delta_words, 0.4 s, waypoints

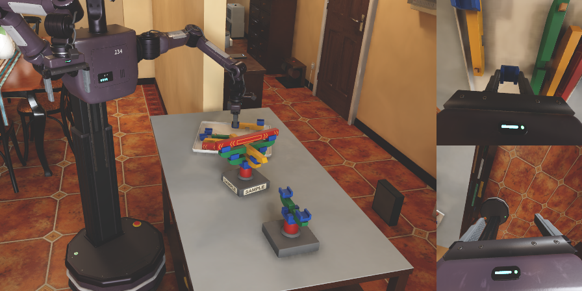R -455 481 1261, 1 100 0, -73 1 -68, 110. L 111 908 1997, 1 100 0, -11 0 -99, 37. Base. Camera 977, 1 46 89, 100 -2 0

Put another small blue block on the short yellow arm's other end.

R right 0 L right 2 up 8 away 67 cw 1 close 10 B500500500
